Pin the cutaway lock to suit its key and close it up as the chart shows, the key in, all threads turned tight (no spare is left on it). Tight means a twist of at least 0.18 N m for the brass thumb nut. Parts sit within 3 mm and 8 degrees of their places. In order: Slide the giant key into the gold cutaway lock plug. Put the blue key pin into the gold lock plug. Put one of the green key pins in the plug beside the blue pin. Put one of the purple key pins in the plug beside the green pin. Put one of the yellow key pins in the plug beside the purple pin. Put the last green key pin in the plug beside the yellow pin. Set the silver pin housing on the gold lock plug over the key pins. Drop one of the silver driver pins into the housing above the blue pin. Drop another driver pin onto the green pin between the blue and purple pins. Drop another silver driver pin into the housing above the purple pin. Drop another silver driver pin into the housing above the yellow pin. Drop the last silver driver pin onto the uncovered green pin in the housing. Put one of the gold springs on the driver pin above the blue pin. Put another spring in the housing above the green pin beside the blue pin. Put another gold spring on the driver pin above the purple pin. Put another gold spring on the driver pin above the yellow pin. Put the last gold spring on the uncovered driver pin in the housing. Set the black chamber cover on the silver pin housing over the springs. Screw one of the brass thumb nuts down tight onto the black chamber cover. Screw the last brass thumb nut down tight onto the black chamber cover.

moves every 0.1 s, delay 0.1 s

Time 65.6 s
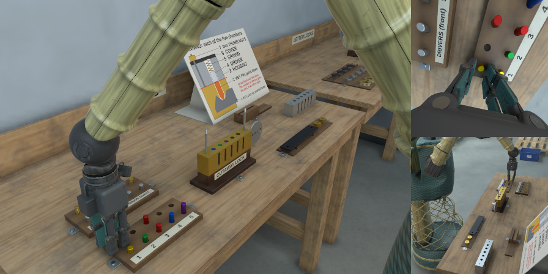C527 R448634393500600500577500436024e527488375

R500500500500500500500
hold
R500498500
R500488499500500500497
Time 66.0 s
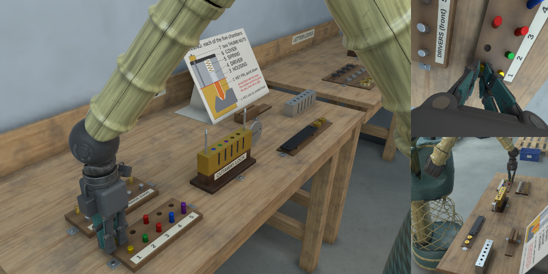C527 R448634393500600500577500436011e527488375

R500476499500500500497
R502463501500500500504
R504455504
R512457514e531481502
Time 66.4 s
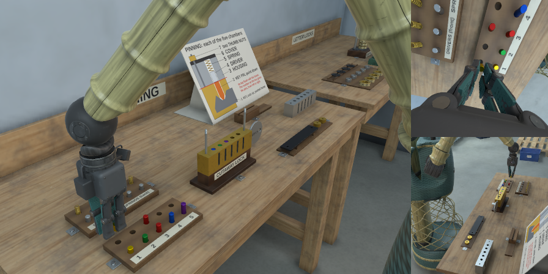C527 R449622393500600500577500436011e533484374

R521463525e532482508
R528470533e533482515
R530475536e532484517
R532479537e531486517
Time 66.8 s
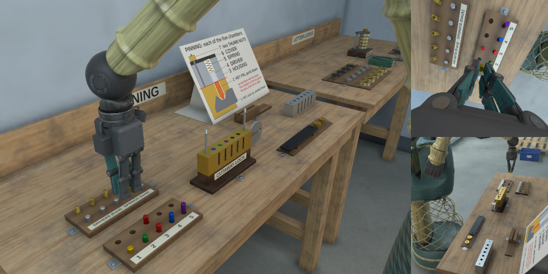C527 R458606405500600500577500436011e547476378

R533481538e530488517
R534483539e530489517
R533484539e530491517
R533485539e529492516
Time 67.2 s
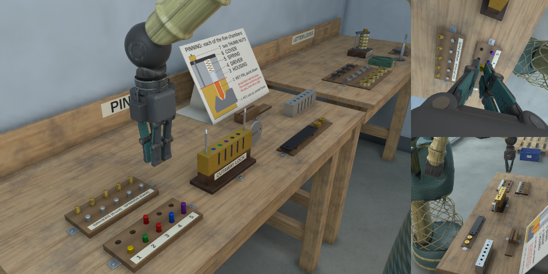C527 R473598422500600500577500436011e561470387

R534485540e529493516
R534486540e528494516
R534488540e527496515
R534491540e515497499
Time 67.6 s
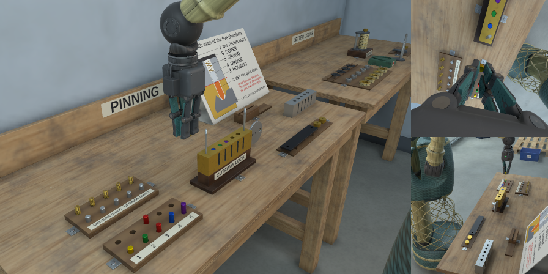C527 R488592440500600500577500436011e575467395

R534493540e500497481
R534497539e496498485
R533503539e499500500
R533514539e501502515
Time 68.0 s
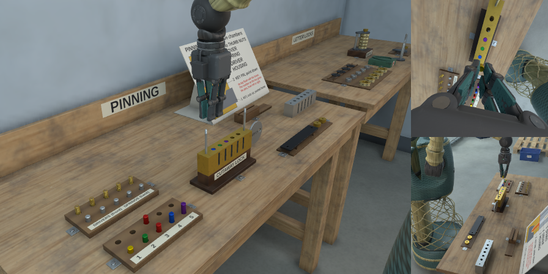C527 R502590458500600500577500436011e579466393

R529524535e500504524
R519533523e494506525
R510536512e488508521
R504529505501500500500e487506514
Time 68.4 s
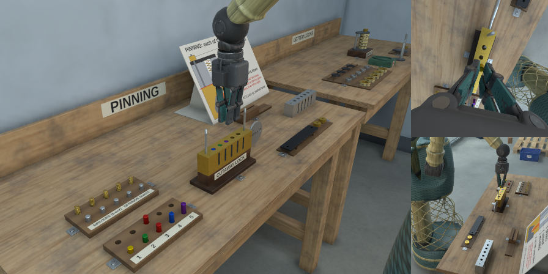C527 R513601471500600499577500436011e579467403

R501519501
R500509499
hold
hold
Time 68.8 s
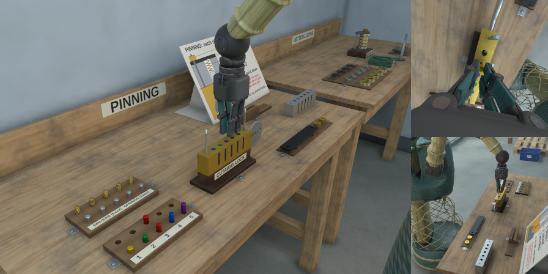C527 R514609472500600500577500436011e575469408

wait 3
R500501499
R500503499
R499504500
R499504500
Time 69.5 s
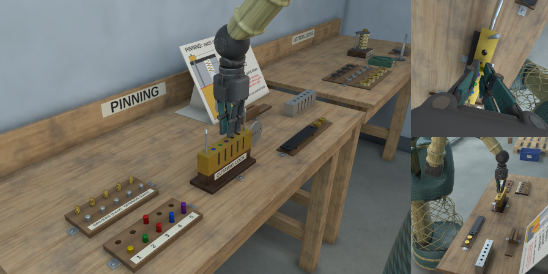C527 R514609471500600500577500436011e575470408

R500504499
R501504499
R500503500
R500504500
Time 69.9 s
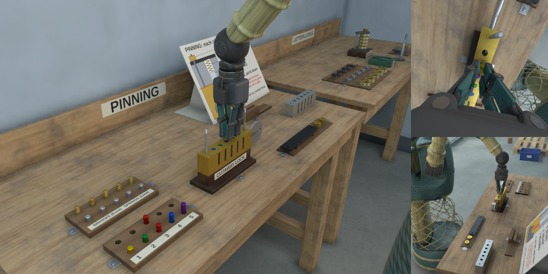C527 R514611471500600500577500436011e574470409

R500504500
R500504500
hold
hold
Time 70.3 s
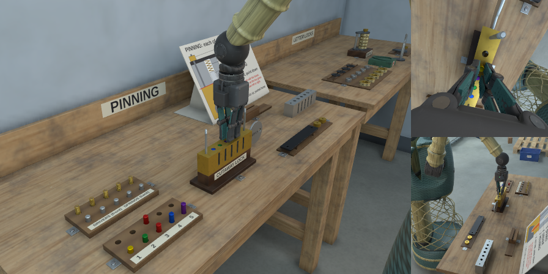C527 R514613472500600500577500436011e573471410

hold
R500499499500500500510
R500500499500500500509
hold
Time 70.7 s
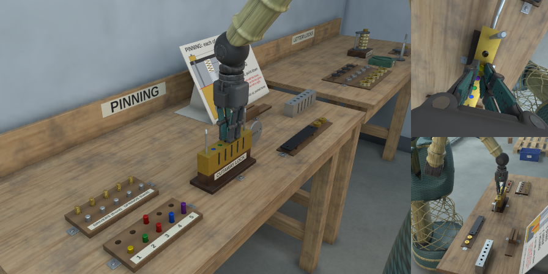C527 R514613471500600500577500436019e573471410

hold
R500498500
R500488500
R499477499500500500507
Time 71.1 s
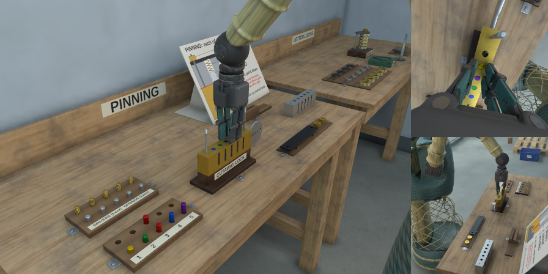C527 R514613471500600500577500436020e573471410

R496464494
R492456487e513490470
R485461476
R477471467e497495463
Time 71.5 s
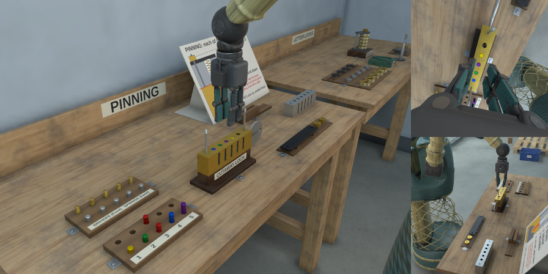C527 R511596468500600500577500436027e579467401

R473485461e489498465
R471496458e486500471
R471505457e484501476
R472510457e482503479
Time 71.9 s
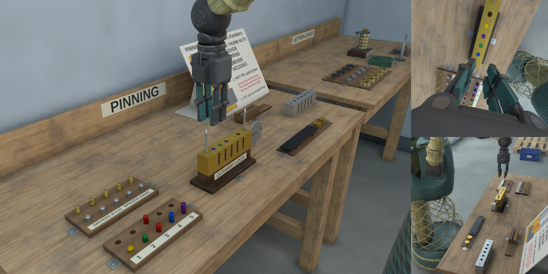C527 R499591450500600501577500436027e576466386

R472514458
R471516458
R472518459
R473519459e477508482
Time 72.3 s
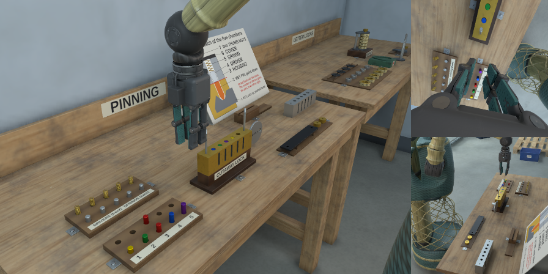C527 R487597431500600501577500436027e567467376

R472520459e476509480
R472521460
R474523461
R474525462e480509499
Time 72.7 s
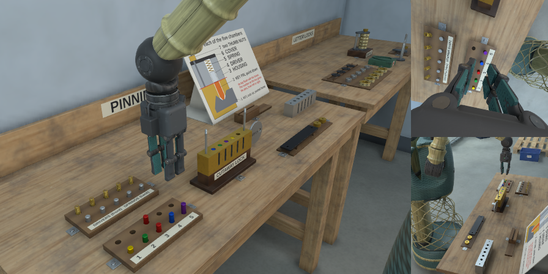C527 R475605413501600501577500436027e557471367

R475528462e480509512
R477530466e478510513
R482532473e476512511
R487532480e477512516
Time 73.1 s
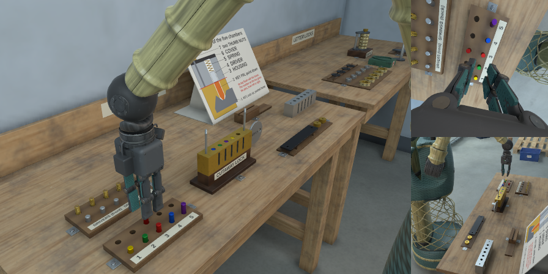C527 R465618398501600501577500436027e547476368

R493526490e483509516
R498518498e489506510
R500508500
R500502499
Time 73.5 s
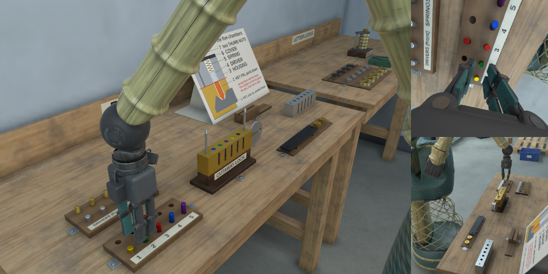C527 R462628394500600500577500436027e539480372

hold
hold
R501505500500500500497
R502510500
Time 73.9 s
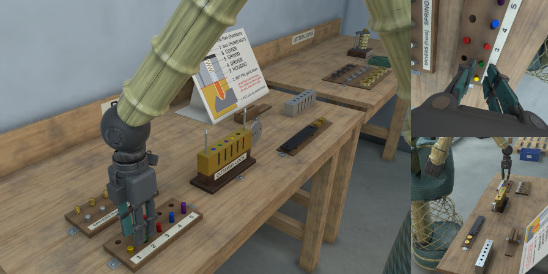C527 R462628394500600500577500436027e539480373

R501512500
R500510500
R501507500
R501505500
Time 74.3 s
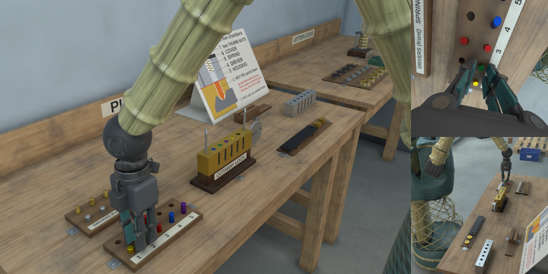C527 R463633394500600500577500436024e536482374

hold
hold
R499500500500500500484
hold
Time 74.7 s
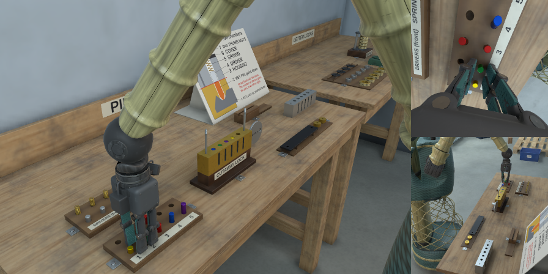C527 R463634394500600500577500436024e535483374

R500500500
hold
R500498500
R500488500500500500497
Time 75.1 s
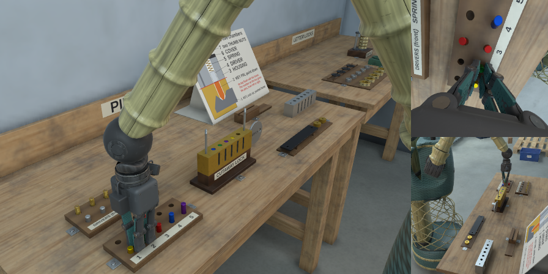C527 R463634394500600500577500436011e535483374

R500476500500500500497
R501462500500500500497
R503452503500500500504e532482492
R509452513
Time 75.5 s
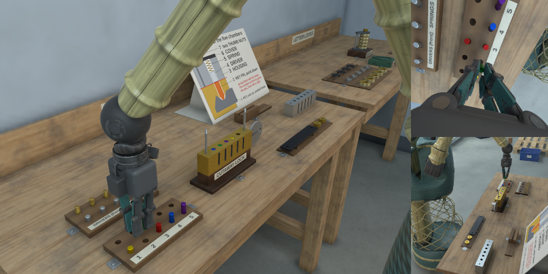C527 R463621394500600500577500436011e542478373

R516457524
R521465532
R525472537
R527477539e528490514
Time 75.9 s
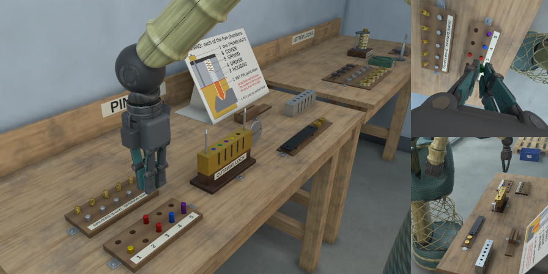C527 R471603406499600500577500436011e558471376

R528480541
R528483541
R529485542
R527488539e520496513
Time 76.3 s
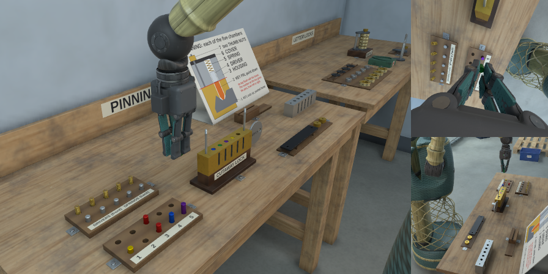C527 R483595424500600499577500436011e571467385

R524490534e504498487
R523491534e491500470
R525490538e491501476
R529491543e494501489
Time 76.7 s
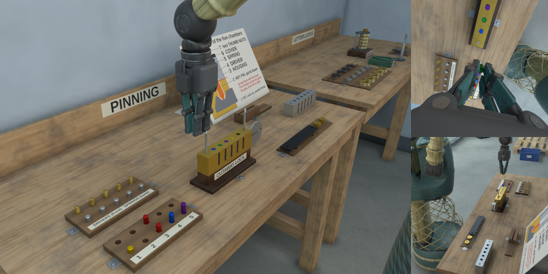C527 R494590440500600499577500436011e575466383

R531494545e500500504
R530498544e506499517
R529503543e508500525
R528511542e506502529
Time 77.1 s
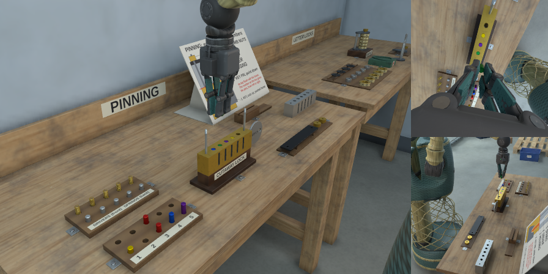C527 R507588460500600499577500436011e576465385

R526521539e502504532
R521530531e496506531
R514536519
R506534509
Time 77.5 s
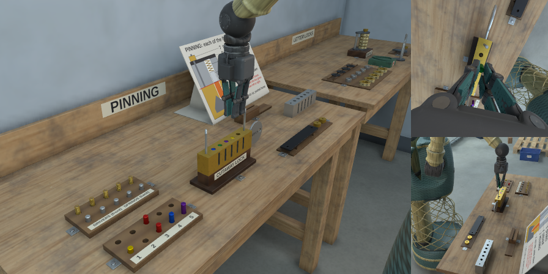C527 R517599476500600499577499436011e577467400

R502526503
R500515500
R500506499
hold
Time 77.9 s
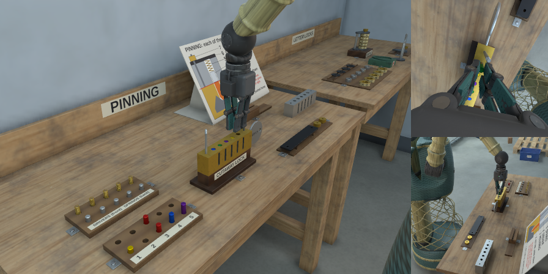C527 R518609477500600500577500436011e573470407

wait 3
R499501499
R499503499
R499504500
R500504500
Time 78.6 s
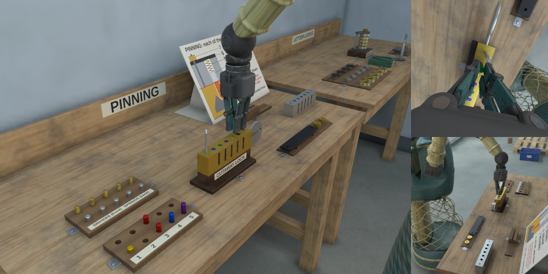C527 R518609477500600500577500436011e573470408

R500504499
R500504499
R500505500
R500505500
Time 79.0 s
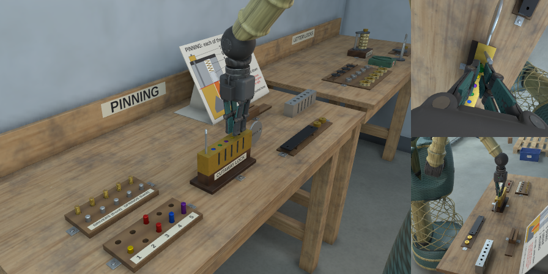C527 R518611477500600500577500436011e572471409

R500504500
R500503499
hold
hold
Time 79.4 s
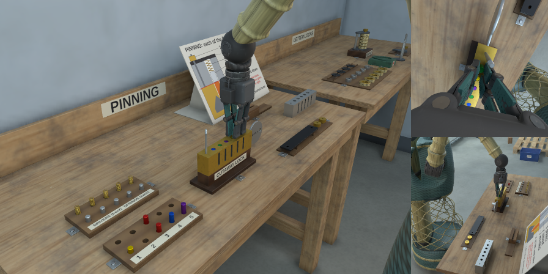C527 R518613477500600500577500436011e571471410

hold
R500499500500500500510
R500499500500500500509
hold
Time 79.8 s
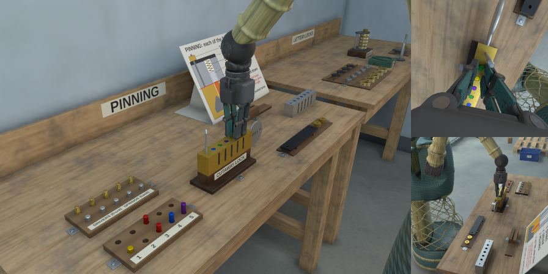C527 R518613477500600500577500436021e571471410

hold
R500495499
R500484499e504496489
R500469500
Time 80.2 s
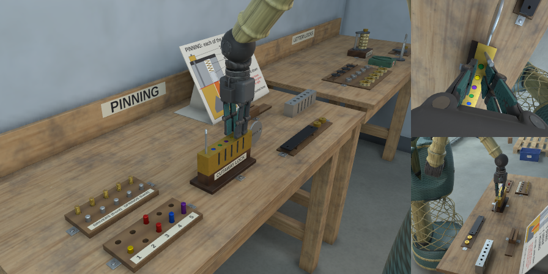C527 R518612477500600500577500436020e572471409

R499455499
R502450502500500500540
R507453509500500500540e517493482
R513465520500500500538e501497486
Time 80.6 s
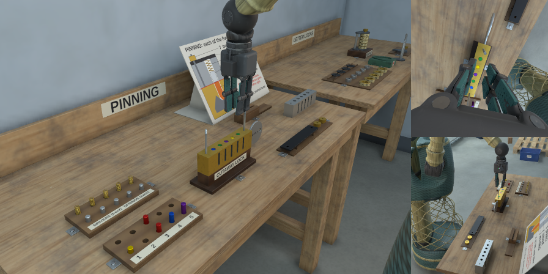C527 R519592478500600500577500436034e579467401

R521484531e483502494
R527499540e472507503
R529508544e467511511
R531512544e474512520
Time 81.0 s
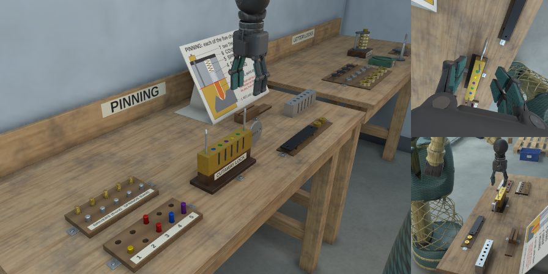C527 R529586493500600500577500436062e575467398

R531512544e491510531
R532512544e504509537
R532513544e509509539
R531513543e511510539
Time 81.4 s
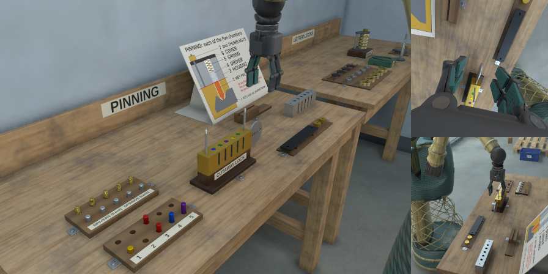C527 R542592512500600500577500436062e570472411

R530513543e512512539
R531513543e513513539
R531513543e513514538
R531512544e513516538
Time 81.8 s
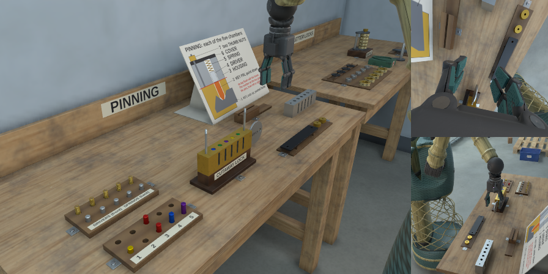C527 R555597532500600499577500436062e576477428

R531512544e514518537
R530512543e515519536
R530512543e515521536
R530513543e516522536
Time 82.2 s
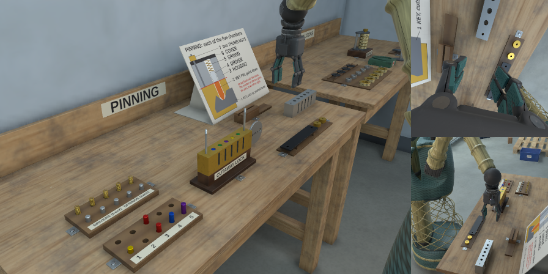C527 R567602549500600499577500436062e582485445

R530513543e516524535
R531513543e516526534
R530514542e516528534
R527518538e514529532
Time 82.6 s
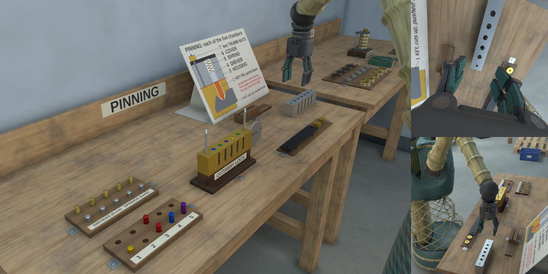C527 R582608571500600499577500436062e589495461

R521525530
R514527520
R506521508
R500512499
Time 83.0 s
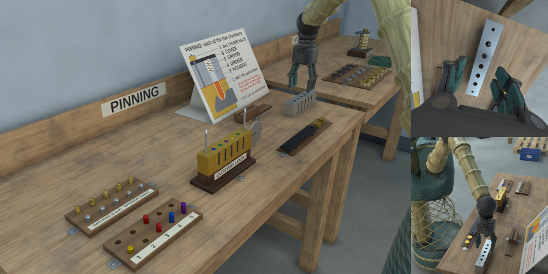C527 R590620584500600499577499436062e594507473

hold
R497494492
hold
hold
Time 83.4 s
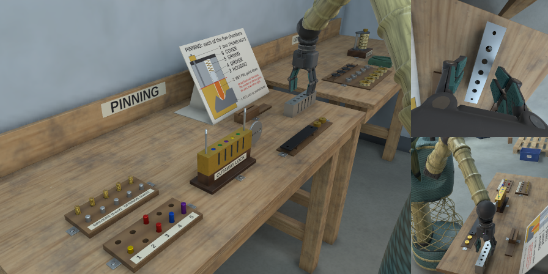C527 R591623585500600499577500436062e594505471

R496504492501500500490
R498515493500500500500
R500520496
R500520499
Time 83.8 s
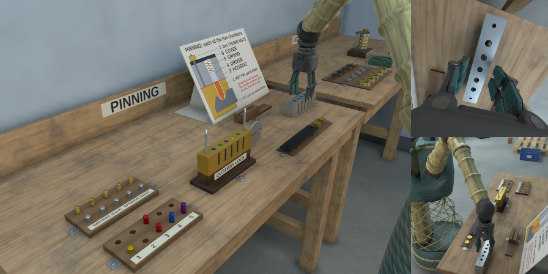C527 R590626582500600500577500436052e593504470

R500517501
R502513503500500500500
R502509503
hold
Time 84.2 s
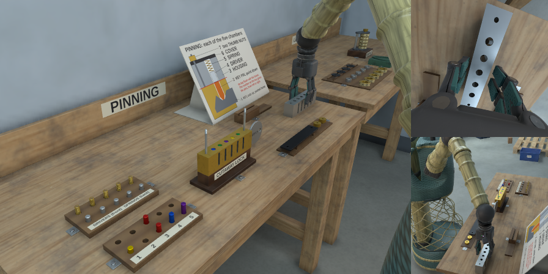C527 R590631581500600500577500436052e594508474

hold
hold
hold
R501501500500500500460
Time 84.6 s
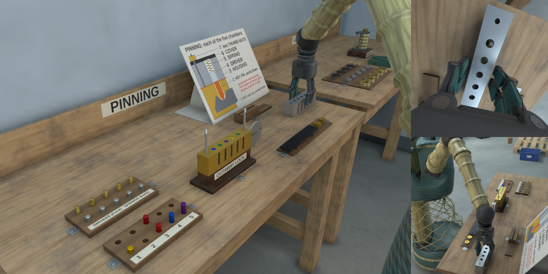C527 R591632582500600500577500436052e595511476

R500500500500500500460
R500500499500500500460
R500500498500500500490
R500498498500500500490
R500488498500500500490e498501501
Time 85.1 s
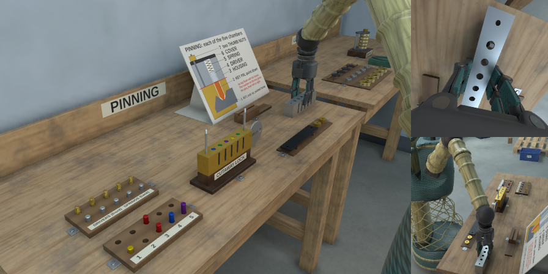C527 R591632582500600500577500436038e595511477

R498475496
R491460487
R483448475
R475447463
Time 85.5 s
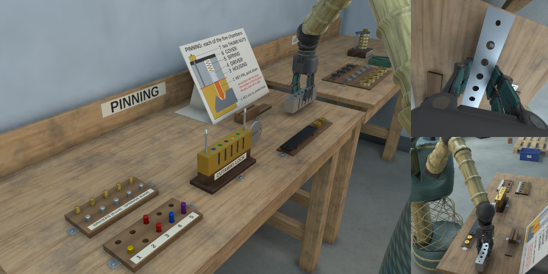C527 R590626582500600499577500436038e593505471

R469452453e488484480
R465457448e487491486
R463461448
R463465448
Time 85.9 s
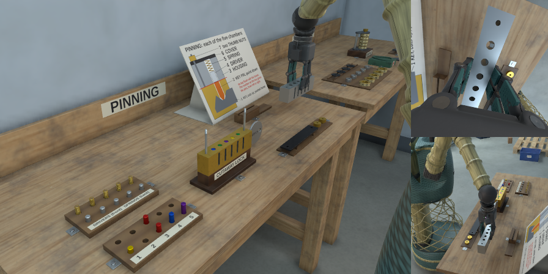C527 R581610568500600499577500436038e586486449

R464470452
R464475456e494507511
R465480460e490507510
R468485464e479507504
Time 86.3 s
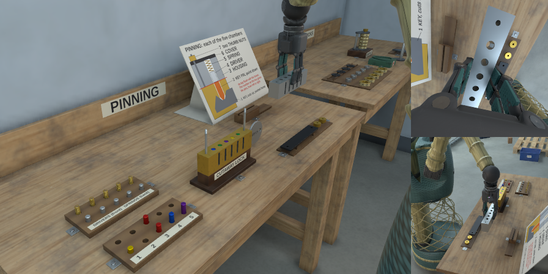C527 R566597545500600501577500436038e579477430

R472489469e478506499
R474492473e485501492
R476495476e489496482
R476496472e490493473
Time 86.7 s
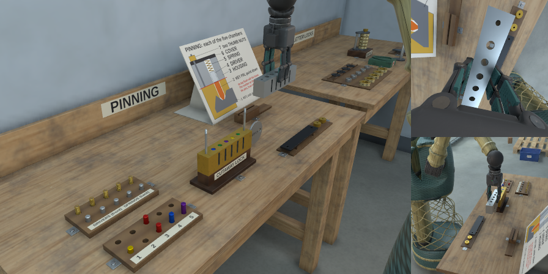C527 R551588524501600502577501436038e570475420

R470485460e490492465
R467479451e489493461
R465479447e489495463
R465482449e490497468
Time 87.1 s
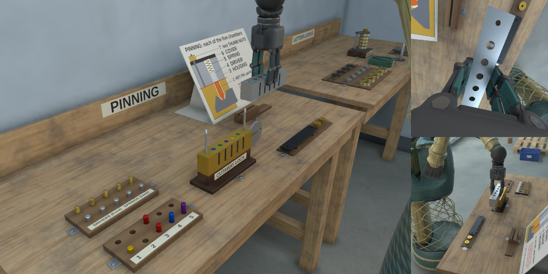C527 R540586511500600499577500436038e565471403

R467485454e491498470
R471490461e492500470
R474494466e493500468
R471495461e492501466
